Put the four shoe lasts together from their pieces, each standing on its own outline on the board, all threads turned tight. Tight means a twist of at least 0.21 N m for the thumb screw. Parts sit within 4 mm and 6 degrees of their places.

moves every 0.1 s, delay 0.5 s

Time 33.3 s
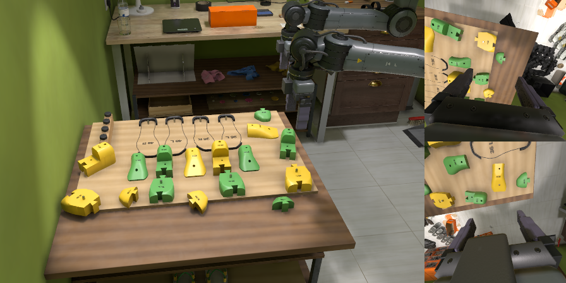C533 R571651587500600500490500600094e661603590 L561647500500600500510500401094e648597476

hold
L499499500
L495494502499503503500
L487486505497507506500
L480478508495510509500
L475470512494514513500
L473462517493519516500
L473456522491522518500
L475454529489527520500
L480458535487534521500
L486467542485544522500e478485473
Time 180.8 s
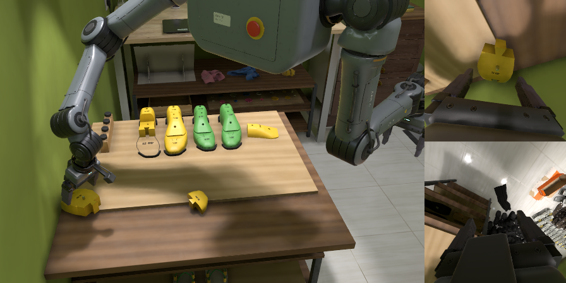C533 R653684515500600500572500430094e585637455 L397704492468593520447500415094e421598541

hold
L497512502e499499494
L494524503500499500500e500501489
L492526503e502503488
L493522504e502502489
L495513503
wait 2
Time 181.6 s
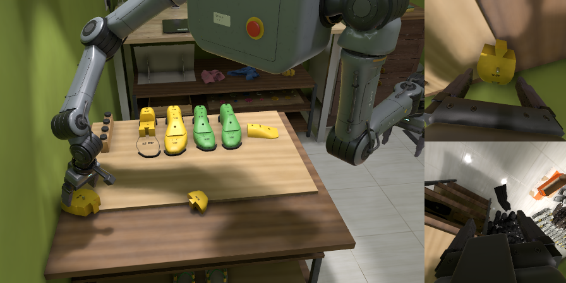C533 R653684515500600500572500430094e585637455 L395709493468593520447500415094e421599538

hold
L500500500500500500460
L500500500500500500460
L500500500500500500460
L500500500500500500460
L501501500500500501490
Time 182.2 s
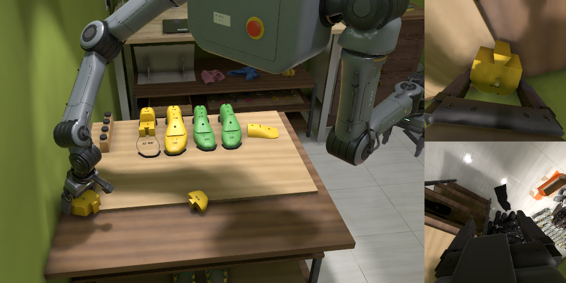C533 R653684515500600500572500430094e585637455 L393715494468593520447500415094e422599535

L501500500500500501490
L501501500499500500490
hold
hold
hold
hold
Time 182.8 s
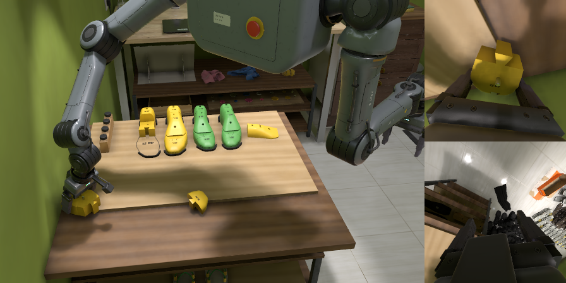C533 R653684515500600500572500430094e585637455 L393715494468592520447500415089e422599535

hold
L505493501
L511486503500500500500
L518486513
L524491523501499500500
L526496528
L522498524501499499500e501498521
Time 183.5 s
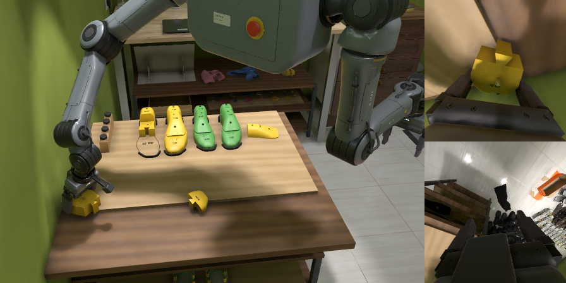C533 R653684515500600500572500430094e585637455 L394714494468593520447500415089e421599536

L511504516
L503510509
L500507504
hold
hold
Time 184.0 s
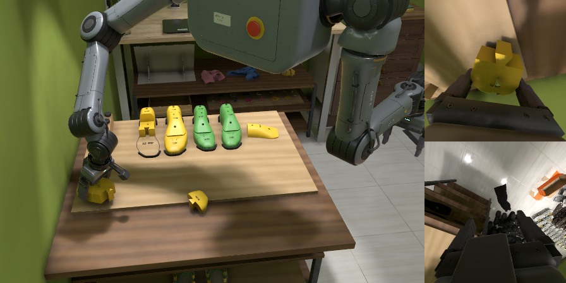C533 R653684515500600500572500430094e585637455 L406710505468593520449501414089e420596548

hold
hold
hold
hold
hold
hold
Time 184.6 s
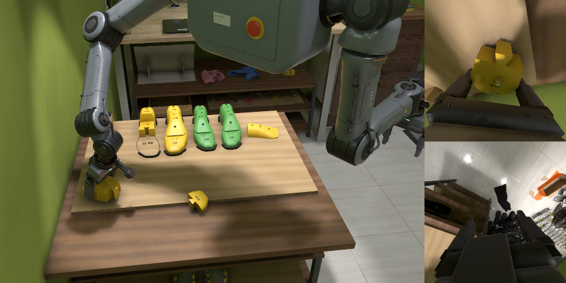C533 R653684515500600500572500430094e585637455 L407713507468593521449502414089e421596549

L500505499
L500509499
L501506499
hold
L499500500
hold
L500501500500500500510
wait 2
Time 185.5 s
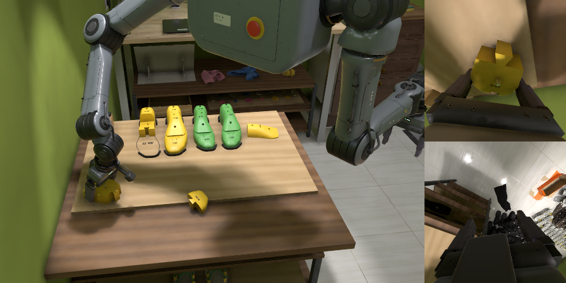C533 R653684515500600500572500430094e585637455 L407715507468593521449501414089e421598547

hold
L501498500
L504489498
L506480496500500499500
L506476495497500495500
L505477497494501491500
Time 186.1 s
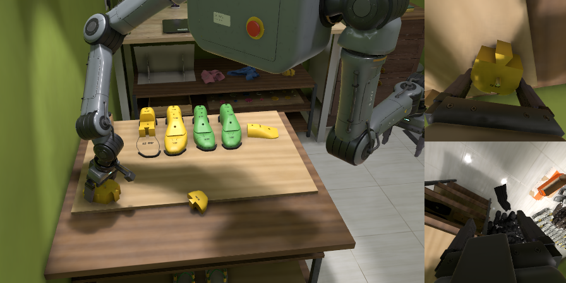C533 R653684515500600500572500430094e585637455 L407716507468593520449501414094e421598547

L501484501492501486500
L497492502490501483500e498484527
L496496502490501485500
L497497502492501488500
L498501500495500492500
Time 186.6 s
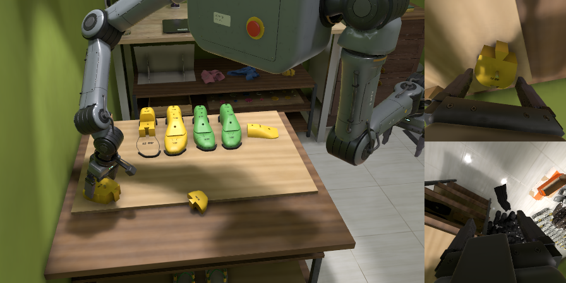C533 R653684514500600500572500430094e585637455 L409708505471594518449501414094e419594550

L499504500497500496500
L500504500
hold
hold
hold
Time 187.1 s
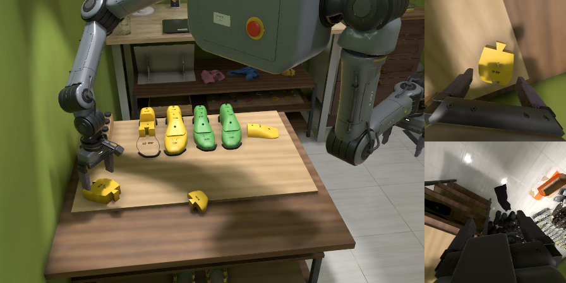C533 R653684515500600500572500430094e585637455 L409703506496600503447500415094e418586561

hold
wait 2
L500513500e499503492
L500525500e498506483
L500528499500501500500e499508481
L500525500e501509485
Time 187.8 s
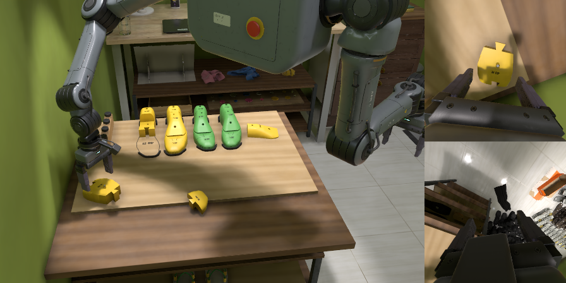C533 R653684515500600500572500430094e585637455 L408704506500600500447500415094e418586562

L500515501e500506490
hold
hold
hold
L500500500500500500460
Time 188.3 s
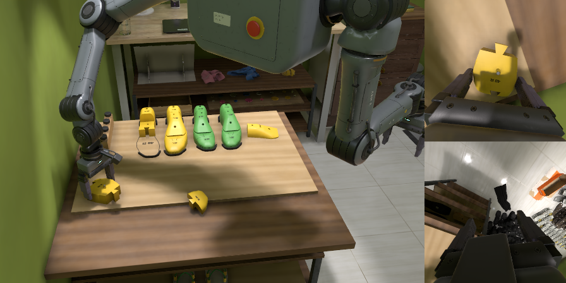C533 R653684515500600500572500430094e585637455 L408716506500600500447500415094e418590554

L500500500500500500460
L500500500500500500460
L500500500500500500460
L500500500500500500490
L500500500500500500490
L500500500500500500490
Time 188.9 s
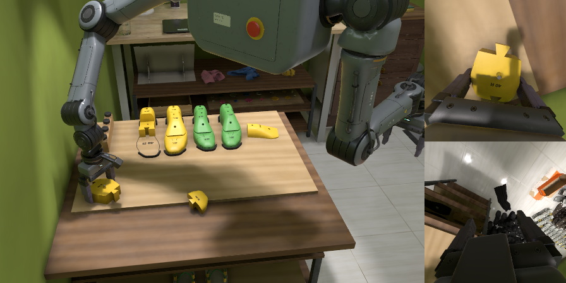C533 R653684515500600500572500430094e585637455 L408717506500600500447500415094e418590554

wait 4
L502490503500505500500
L504482508500513500500
L506484516500526500500
L510491524500538500500
L513495530500546500500
L514496532500550500500
L514495532500552500500
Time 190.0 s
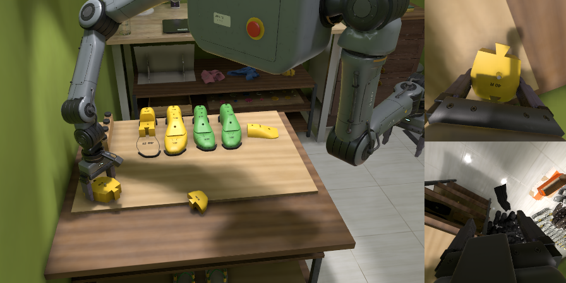C533 R653684514500600500572500430094e585637455 L409714507500600500442500419089e417589555

L514495532500553500500e510491528
L514496533500553500500
L514496534499552500500
L514495532499552500500
L514495532500553500500
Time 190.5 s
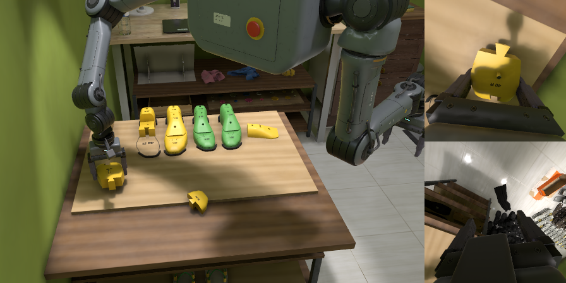C533 R653684515500600500572500430094e585637455 L416710522500600501401500485089e420584569

L514496532500552500500
L514496533500552500500
L514495533500553500500
L514495532500553500500
L515496532500552500500
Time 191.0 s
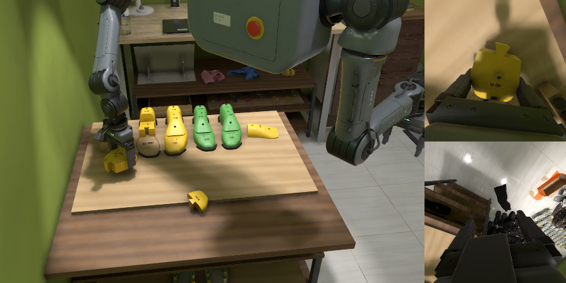C533 R653684515500600500572500430094e585636455 L424707540500600500435500576089e425577583

L514496533500552500500
L514495533500552500500
L514495532500551500500
L512496528500545500500
L509498523500537500500
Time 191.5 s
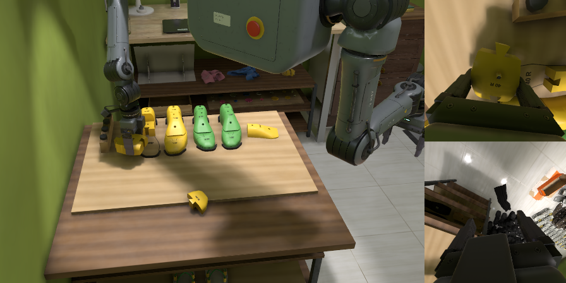C533 R653684515500600500572500430094e585637455 L433705559500600500539500592089e429567592

L506505515500524500500
L503510508500513500500
L502508502
L501502501501501500500
hold
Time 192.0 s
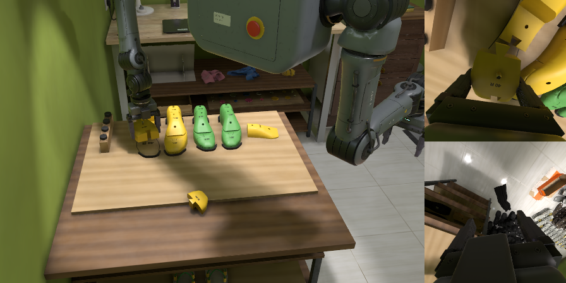C533 R653684515500600500572500430094e585636455 L439703574500600500594500534089e430561595

L499499500500500500500
hold
hold
hold
hold
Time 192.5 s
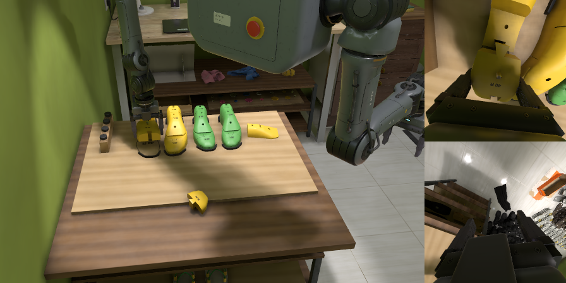C533 R653684515500600500572500430094e585636455 L441706577500600500599500516089e431563595

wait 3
L499501502
L499502503
L499502502
hold
L500501500
L500502500
L500502500
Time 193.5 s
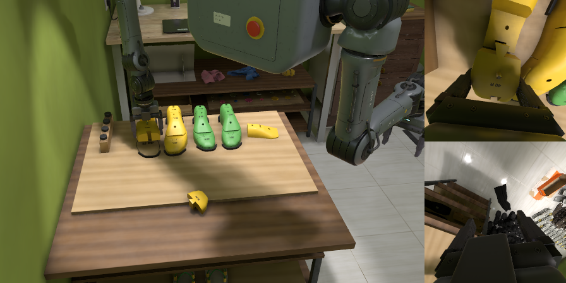C533 R653684515500600500572500430094e585636455 L440707578500600500599500516089e431563595

L500502500
hold
hold
hold
L498505500500501500500
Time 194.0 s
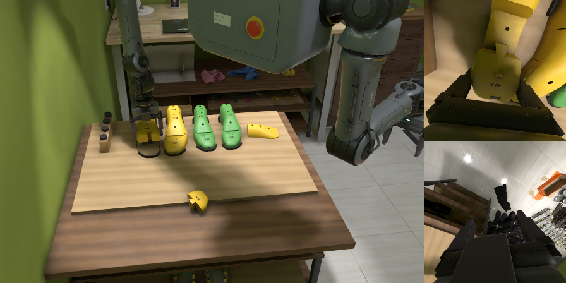C533 R653684515500600500572500430094e585637455 L440708578500600500599500516089e431565594

L497512500500502500500
L498514500
L499512500500501500500
L499511501
L500509501
L500505500
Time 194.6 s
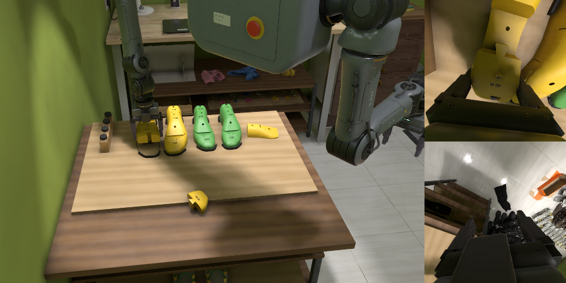C533 R653684515500600500572500430094e585637455 L440710578500600500599500515089e431568594

hold
hold
hold
L500501500500500500510
hold
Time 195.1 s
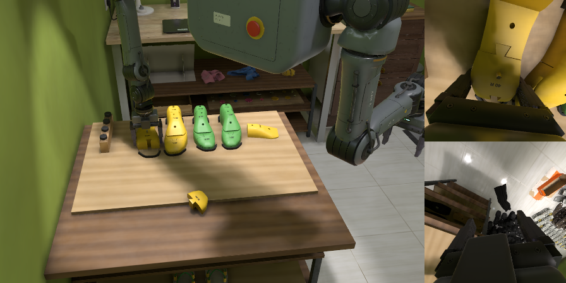C533 R653684515500600500572500430094e585636455 L439717578500600500599500514089e431573592

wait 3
L500501500
L500494500
L500483500
L500473499500499500500
L502467496501497500500
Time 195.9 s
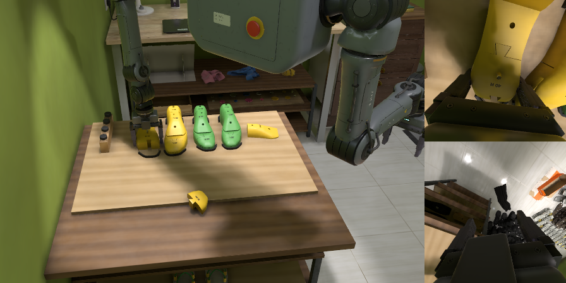C533 R653684515500600500572500430094e585637455 L439717578500600500599500514094e431573592

L508472486502491500500
L515486473503482500500
L522497461503475500500
L527500453504470499500
L528500450505467499500
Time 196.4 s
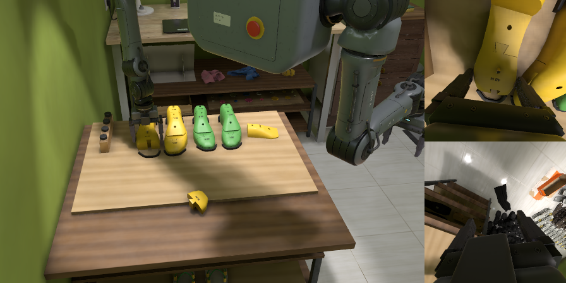C533 R653684515500600500572500430094e585636455 L440708578500600500599500515094e430563595

L528501449506467498500
L528501449506467497500e497546474
L528500449506467497500
L529500451506467496500
L528500450506467496500
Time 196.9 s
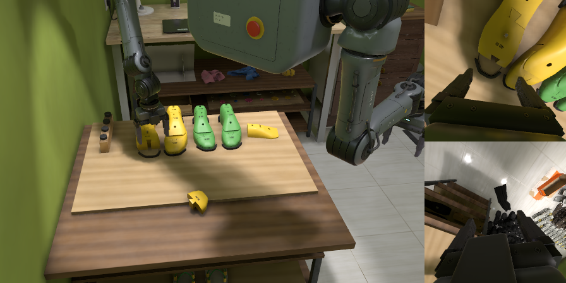C533 R653684515500600500572500430094e585637455 L449703561499600506587498550094e429567593

L528501450506468495500
L529501450506468494500e506540423
L529500451507468494500e504525409
L528499450507467494500e504509400
L527500452507469493500e509497403
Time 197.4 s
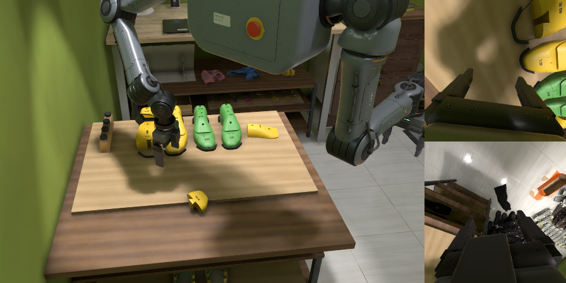C533 R653684515500600500572500430094e585637455 L465703530498599516533486593094e428597569

L525500456507472493500e515489413
L521500465505477494500e518487431
L515502476503483495500e515488453
L508507489502490497500e511494475
L503513499
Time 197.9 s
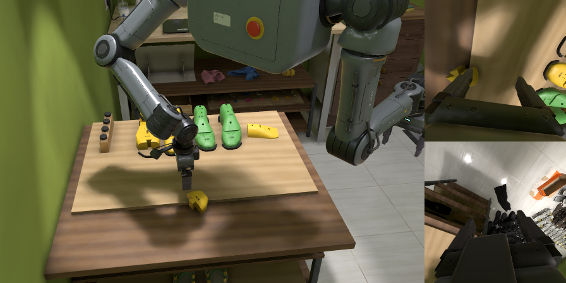C533 R653684515500600500572500430094e585637455 L481703502496597525471475592094e430608521

L501512503
L500506502
hold
L500500500
hold
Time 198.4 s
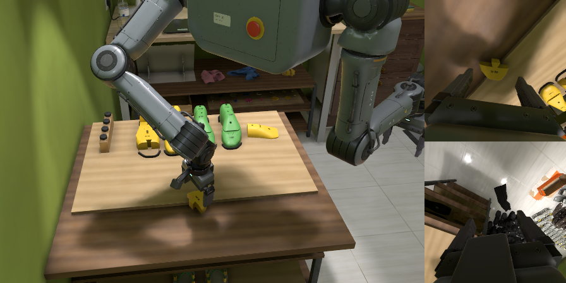C533 R653684515500600500572500430094e585637455 L488704488495595531441472576094e437604498

hold
hold
hold
hold
L500509503500500499500
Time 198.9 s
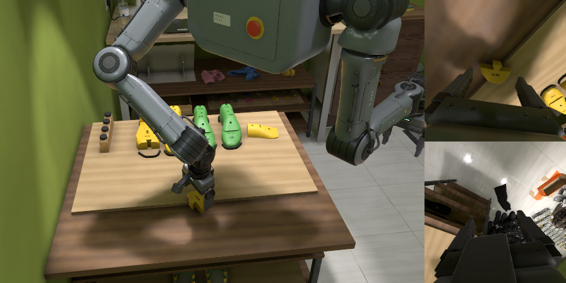C533 R653684515500600500572500430094e585636455 L489707489495595531441472575094e438605499

L500518505500501498500
L500519507
L500516506
L500510503
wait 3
L500500500500500500460
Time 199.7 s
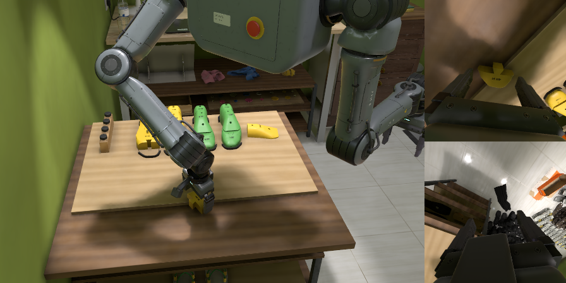C533 R653684515500600500572500430094e585636455 L489713491497595531441473576094e438607501

L500500500500500500460
L500500500500500500460
hold
L500500500500500500460
L500500500500500500490
L500500500500500500490
L500500500500500500490
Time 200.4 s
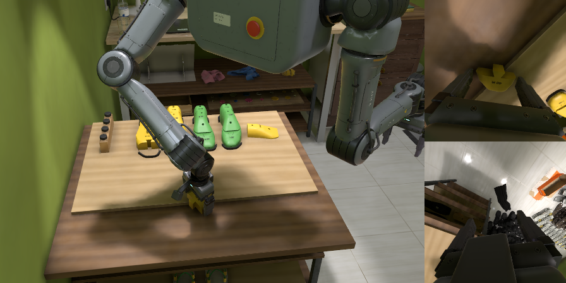C533 R653684515500600500572500430094e585636455 L489716492497595531441474576094e439608501

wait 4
L498489499500502500500
L495478502500507500500
L487479516501518502500
L479485533502528504500
L474491545501535505500e468490559
L471494549500539506500e470487571
L469495551499540506500
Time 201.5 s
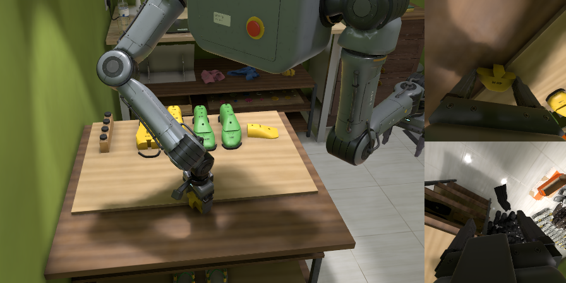C533 R653684515500600500572500430094e585636455 L489714492497595531442474577079e438607502

L469496550499540507500
L469496550498540507500
L469496549497539507500
L468496550496539508500
L467496549495539509500
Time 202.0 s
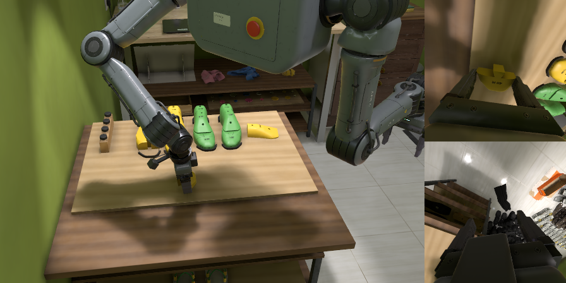C533 R653684515500600500572500430094e585637455 L477706510507595530492470595079e423601527

L467495549495539509500
L467495548494538509500
L470496543494534508500
L475498536494528507500
L483505523496519505500
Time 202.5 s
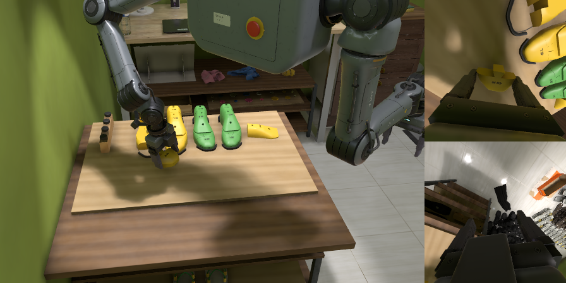C533 R653684515500600500572500430094e585637455 L460704537512598518564478574079e419583568

L491511512498510503500
L497509503499504502500
hold
hold
hold
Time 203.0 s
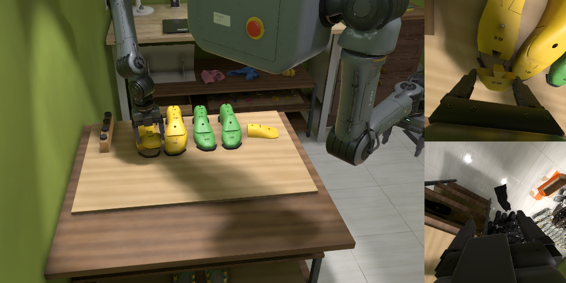C533 R653684515500600500572500430094e585637455 L443702563502600501599498514079e429563593

hold
hold
hold
hold
hold
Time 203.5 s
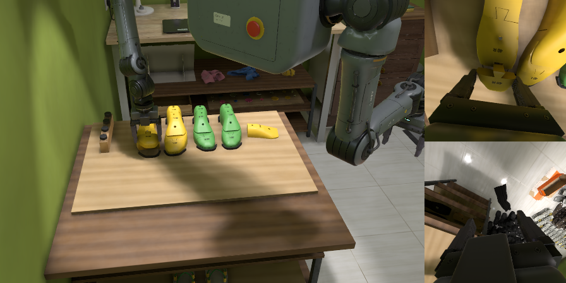C533 R653684515500600500572500430094e585637455 L442705565500600500600500508079e428565592

L499501501
L499501502499500499500
L500502502
L500502501
L501502499
L500502500
L500502500
L500502500
hold
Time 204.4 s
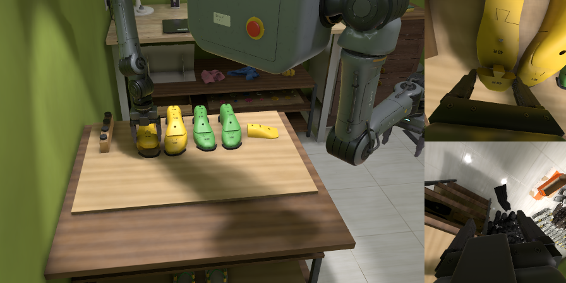C533 R653684515500600500572500430094e585637455 L441706566501600499600499509079e428565592

hold
hold
L500506500
L500513500
L500514500
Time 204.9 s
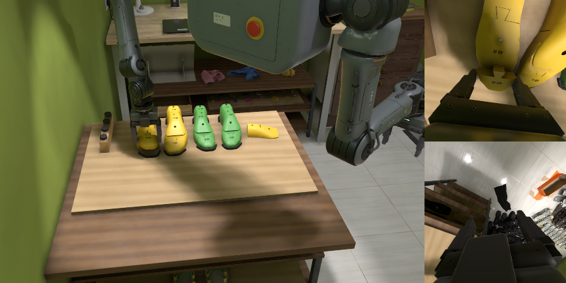C533 R653684515500600500572500430094e585637455 L442707566501600499600499509079e428566591

L500513500
L500512501
L501510500
L500505500
hold
hold
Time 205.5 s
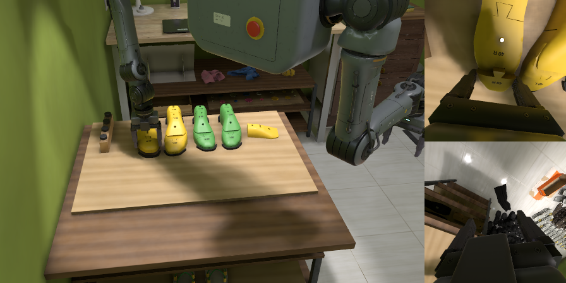C533 R653684515500600500572500430094e585637455 L441711565501600499600499509079e427570589

L500502500500500500510
L500502500500500500506
hold
hold
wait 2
L501492500
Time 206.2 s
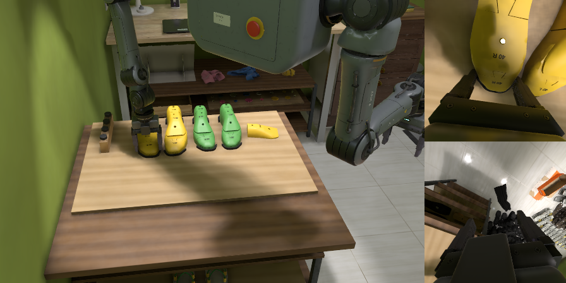C533 R653684515500600500572500430094e585637455 L441715566501600499600499509078e427573587

L502481501500499500500
L511471504500495500500
L527465509500489500500
L544470513500483500500
L555483516500479500500
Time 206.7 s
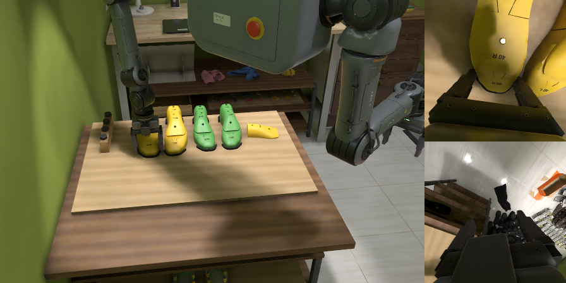C533 R653684515500600500572500430094e585637455 L441716566501600499600499509084e426574587

L560493517499477500500
L562496517499476500500
L561495518500476500500
L561495518500476500500
L561496517500476501500
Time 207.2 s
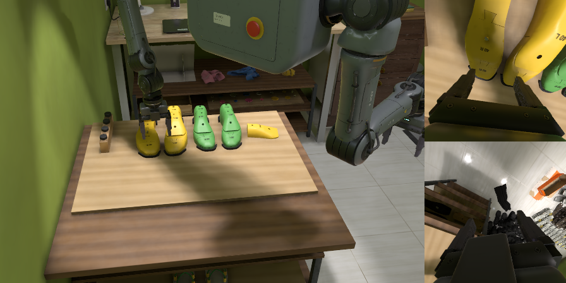C533 R653684515500600500572500430094e585637455 L453701569501600499597499524084e430562595

L561496517500476501500
L561496517500476501500
L560496517499477501500
L560495517499477500500
L560495517500476500500e553537506
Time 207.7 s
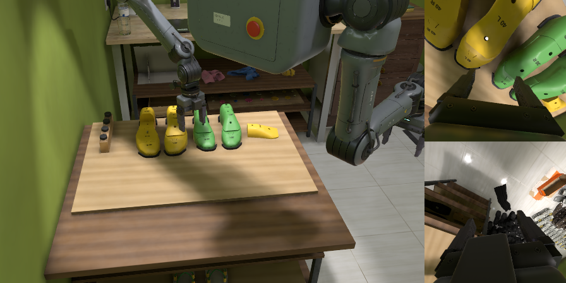C533 R653684515500600500572500430094e585637455 L487698578502600499577499564084e432574593

L555504515500478501500e556524514
L548517514500481501500e551517511
L533524510500486501500e536515502
L515526504
L503520501
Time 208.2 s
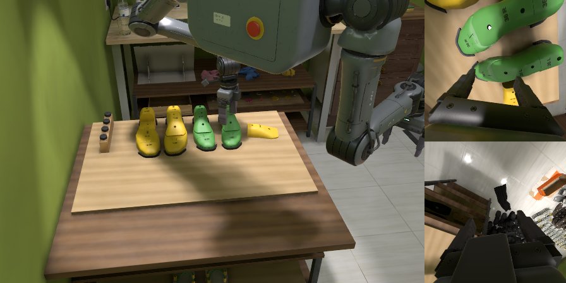C533 R653684515500600500572500430094e585637455 L521695588501600499541500591084e449602590

L499509500
L500501501501499499500
hold
L499500500500500500500
hold
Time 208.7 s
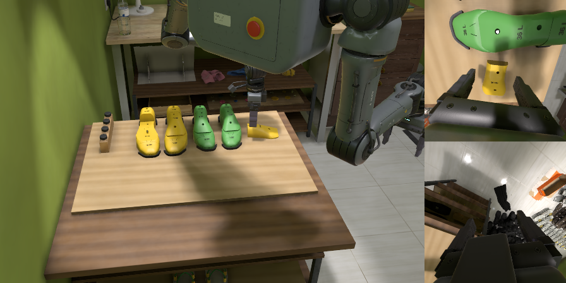C533 R653684515500600500572500430094e585637455 L543705594500600499512501599084e472613592

hold
hold
hold
L499512501500500500486
L498523502
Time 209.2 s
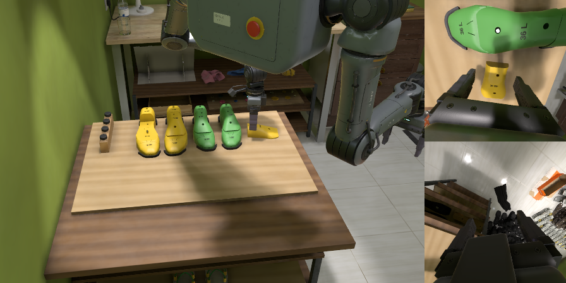C533 R653684515500600500572500430094e585637455 L543706594500600500511500599084e471613592

L498526501
L499523500
L500514500
hold
hold
hold
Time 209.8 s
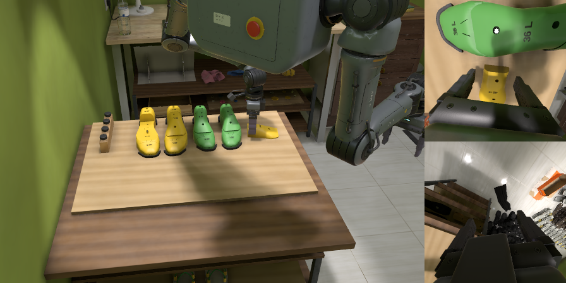C533 R653684515500600500572500430094e585637455 L542712594500600500511500599078e472614591

hold
hold
L500500500500501500460
L500500500500501500460
L500500500500500500460
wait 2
